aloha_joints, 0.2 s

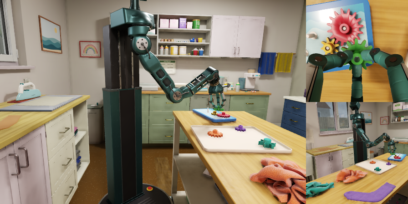R joints -63 30 96 29 -88 132, 273 476 105, 15 19 -97, 44 -89 -11, 14, tips 0 -16 151, 14 8 151, -12 7 150. Torso joints 665. Base. Camera 899 -632 351, -75 64 -19, 65 76 2
[-1.091, 0.529, 1.669, 0.503, -1.530, 2.298, 0.10, 0.000, -0.016, 0.151, 0.014, 0.008, 0.151, -0.012, 0.007, 0.150, 0.665, 0.000, 0.000, 0.000]

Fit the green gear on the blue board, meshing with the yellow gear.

[-1.174, 0.602, 1.540, 0.520, -1.481, 2.265, 0.15, 0.001, 0.012, 0.133, -0.020, -0.014, 0.120, 0.019, -0.009, 0.125, 0.665, 0.000, 0.000, 0.000]
